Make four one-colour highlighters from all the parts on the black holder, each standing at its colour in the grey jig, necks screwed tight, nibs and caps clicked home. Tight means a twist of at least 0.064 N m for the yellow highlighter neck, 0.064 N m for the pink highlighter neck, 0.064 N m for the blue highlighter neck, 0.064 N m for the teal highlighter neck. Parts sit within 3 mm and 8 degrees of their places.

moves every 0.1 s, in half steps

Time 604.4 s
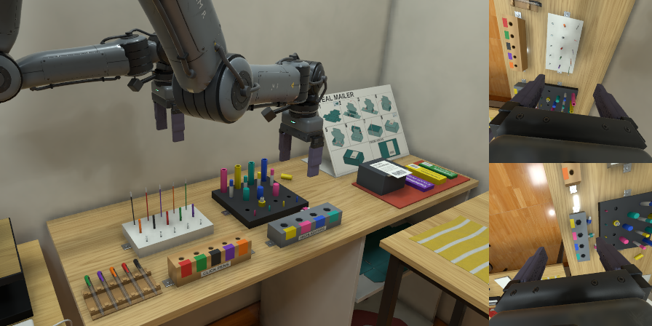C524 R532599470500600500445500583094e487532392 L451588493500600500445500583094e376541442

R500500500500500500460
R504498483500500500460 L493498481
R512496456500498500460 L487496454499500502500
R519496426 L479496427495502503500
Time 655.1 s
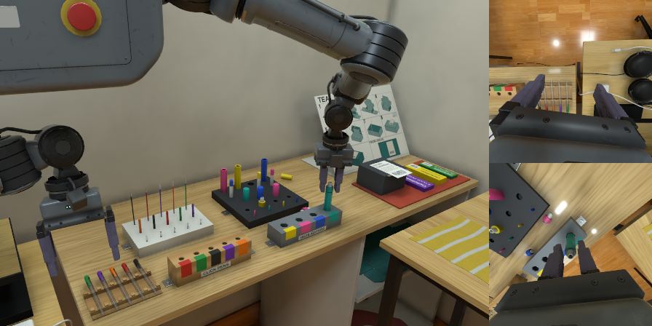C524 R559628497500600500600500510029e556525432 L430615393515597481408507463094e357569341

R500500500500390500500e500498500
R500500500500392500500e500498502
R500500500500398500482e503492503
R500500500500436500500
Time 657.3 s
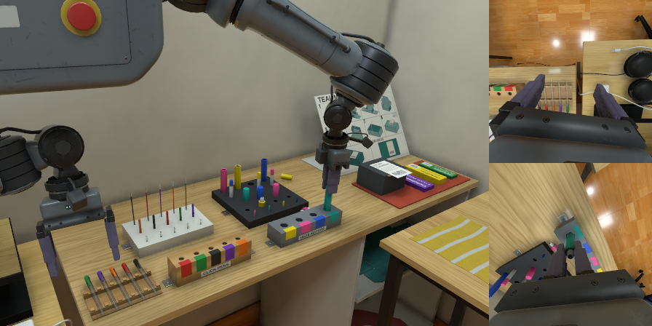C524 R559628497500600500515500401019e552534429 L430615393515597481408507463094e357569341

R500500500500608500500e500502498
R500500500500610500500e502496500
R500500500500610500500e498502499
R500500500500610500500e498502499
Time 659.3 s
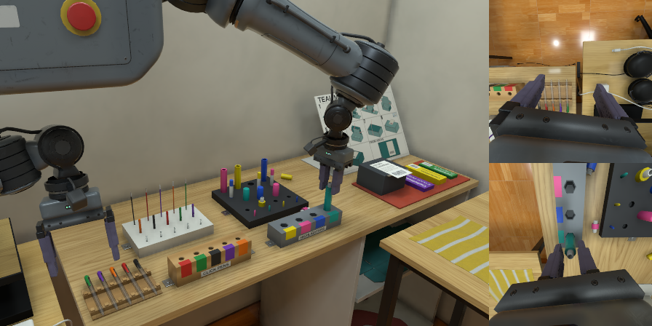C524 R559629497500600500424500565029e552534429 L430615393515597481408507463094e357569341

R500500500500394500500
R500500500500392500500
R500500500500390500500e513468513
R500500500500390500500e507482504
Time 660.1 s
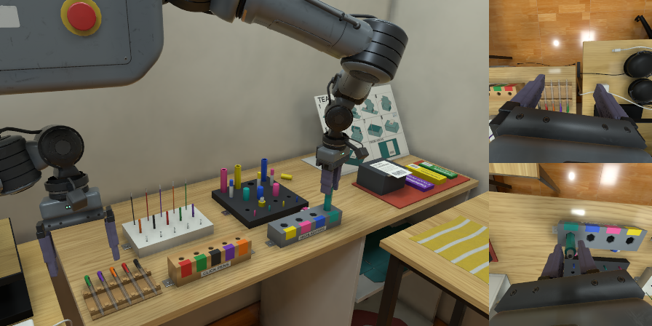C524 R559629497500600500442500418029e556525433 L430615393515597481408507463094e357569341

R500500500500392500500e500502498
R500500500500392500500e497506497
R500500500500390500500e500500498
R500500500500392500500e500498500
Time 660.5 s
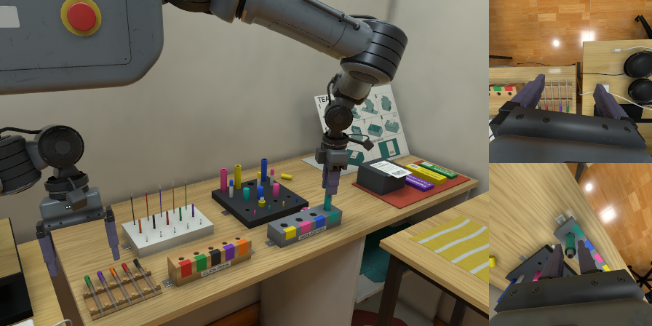C524 R559629497500600500522500402029e556525432 L430615393515597481408507463094e357569341

R500500500500392500500e500502498
R500500500500390500500e499504496
R500500500500390500500e500500498
R500500500500392500500e500498500
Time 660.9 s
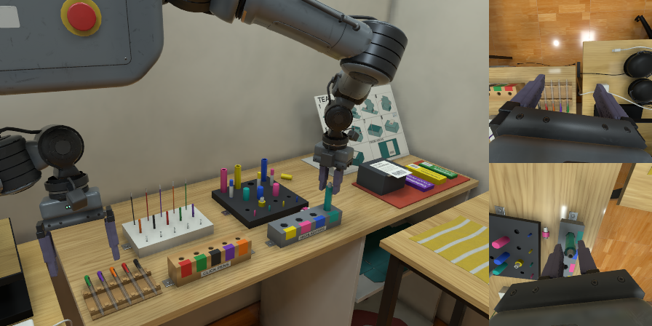C524 R559629497500600500587500450029e556525432 L430615393515597481408507463094e357569341

R500500500500392500500e500498500
R500500500500390500500e502496500
R500500500500390500500e502496500
R500500500500392500500e500502498
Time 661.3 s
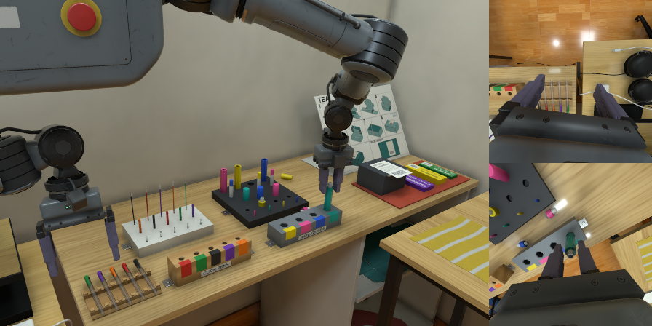C524 R559629497500600500598500521029e556525433 L430615393515597481408507463094e357569341

R500500502500392502500e503490505
R500500500500398502482
R500498500500438500500
R500500500500480500500
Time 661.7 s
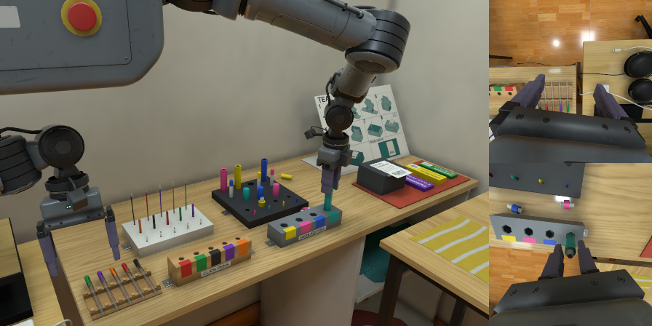C524 R559629497500600500562500578029e557521434 L430615394515597481408507463094e357569341

R498500500500496500500
R500500500
hold
hold
hold
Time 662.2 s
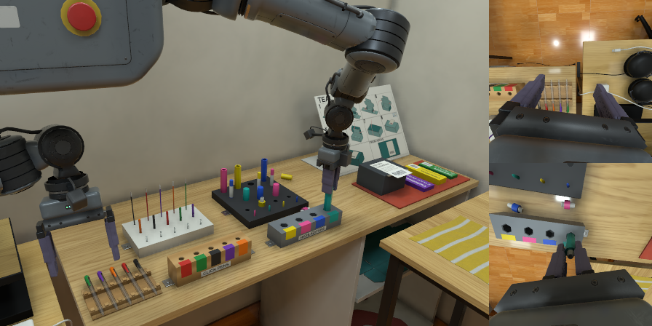C524 R559629497500600500562500579020e557521435 L430615393515597481408507463094e357569341

R500500500500548500500
R500500500500594500500
R500500500500608500500e482546477
R500500500500608500500
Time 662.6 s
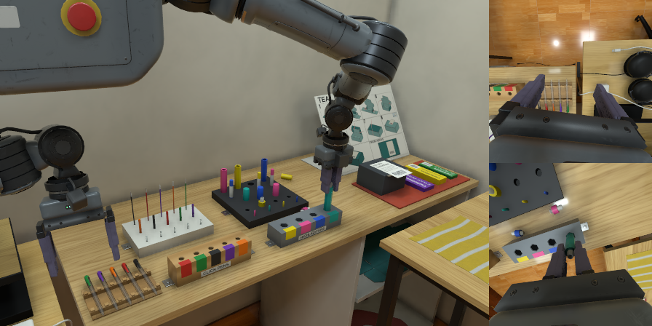C524 R559629497500600500594500534020e555527432 L430615393515597481408507463094e357569341

R500502500500608500500
R500502500500608500500
R500500500500608500500e488524493
R500500500500608500500e498504499
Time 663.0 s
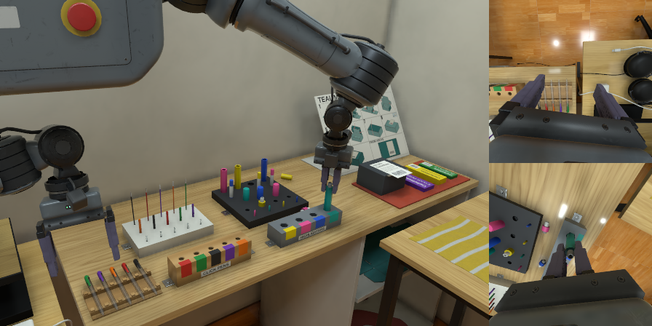C524 R559629497500600500593500463020e552534429 L430615393515597481408507463094e357569341

R500500500500608500500e500498500
R500500500500610500500e500500500
R500500500500610500500e500500500
R500500500500608500500e500502500
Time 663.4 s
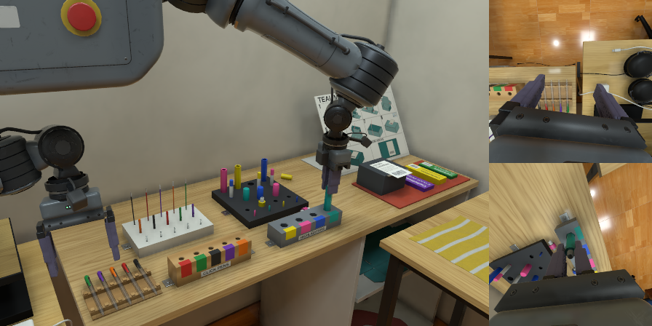C524 R559629497500600500525500403020e552534429 L430615393515597481408507463094e357569341

R500500500500608500500e500500500
R500500500500610500500e500500502
R500500500500610500500e498502500
R500500500500608500500e498502500
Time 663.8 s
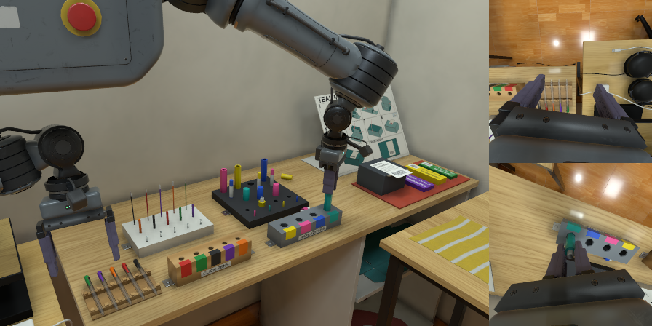C524 R559629497500600500445500416020e551535429 L430615393515597481408507463094e357569341

R500500500500608502500e500500500
R500500500500610502500e500500500
R500500500500610500500e500500500
R500500500500610500500e502496501
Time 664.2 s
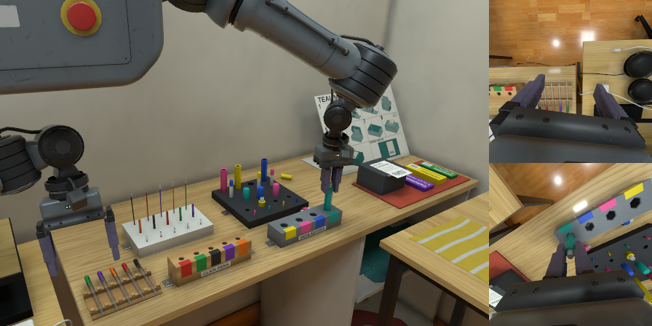C524 R559629497500600500401500484020e551535429 L430615393515597481408507463094e357569341

R500500500500610500500e500502500
R500500500500610500500e498504499
R500500500500610500500e500498500
R500502500500602500500e498504499
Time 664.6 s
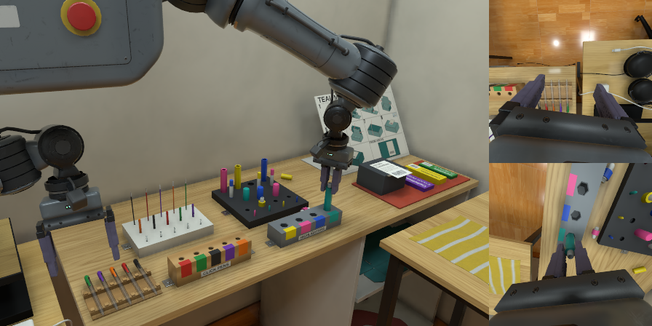C524 R559629497500600500421500562020e551535429 L430615393515597481408507463094e357569341

R500502500500564500500
R500500500500524500500
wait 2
R500500500500500500513
hold
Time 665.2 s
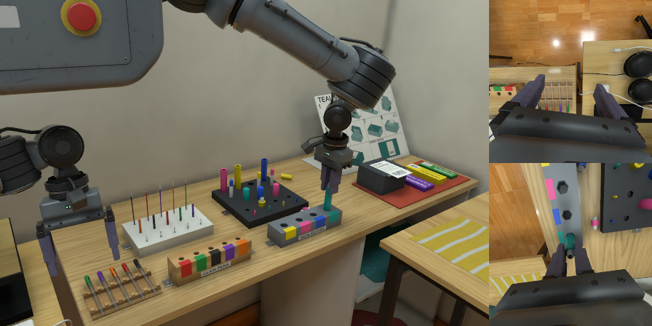C524 R559629497500600500442500581019e551536429 L430615393515597481408507463094e357569341

hold
hold
hold
hold
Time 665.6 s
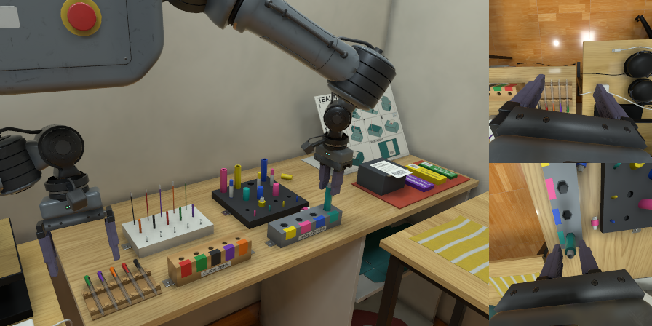C524 R559629497500600500442500581033e551536429 L430615393515597481408507463094e357569341

hold
hold
R500474500500500500493e514472499
R494448501500496500500e522458497
R474450510500474500500e517466504
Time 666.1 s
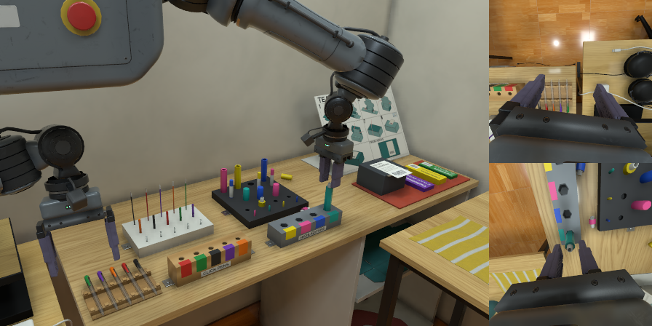C524 R559623497500600500441500581033e553531428 L430615393515597481408507463094e357569341

R443470522500450500500
R415492532500438500500e512472540
R400510536500438500500e510468559
R396518537500438500500e502480569
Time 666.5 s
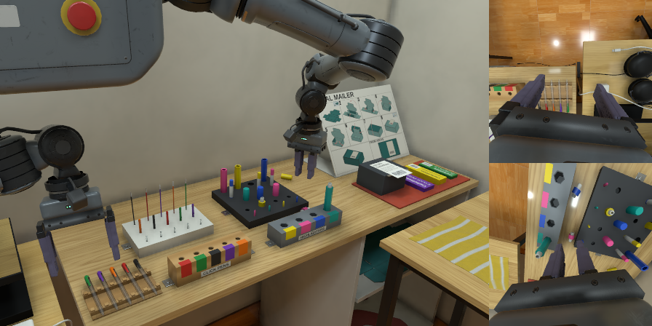C524 R539621504501600500410501544026e556525437 L430615394515597481408507463094e357569341

R394520537500438502500
R396518537500438502500
R400516536500440500500
R404516535500442500500
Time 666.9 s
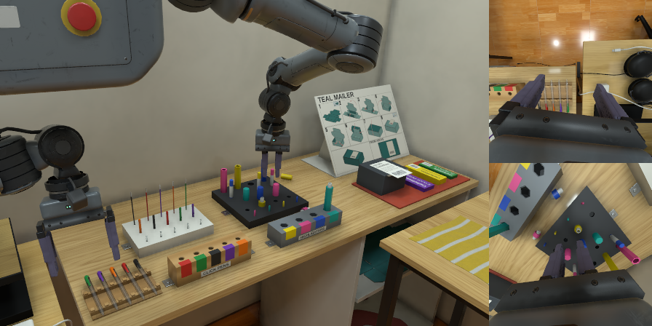C524 R519625512501600501400501504026e553525454 L430615393515597481408507463094e357569341

R404518535498442500500
R403518533498442500500e451554553
R402518536500444502500e447546554
R419516530500452502500e454530548
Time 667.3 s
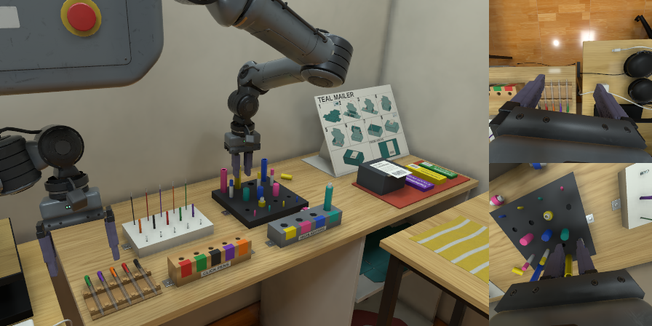C524 R496629520500600500410500456026e542535466 L430615393515597481408507463094e357569341

R445514521500464500500e467520533
R474510510500480500500e481512517
R490504502
hold
